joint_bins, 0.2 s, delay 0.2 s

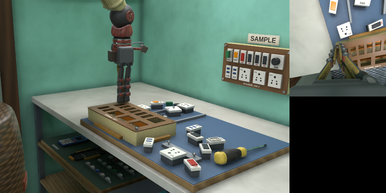R joints -33 17 33 90 1 39 -159, 507 315 85, 1 1 -100, 20 -98 -1, 8. Torso joints 218. Camera 304 -818 380, 24 94 -25, 97 -24 2

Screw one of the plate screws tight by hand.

128 128 128 127 129 127 217 15 128
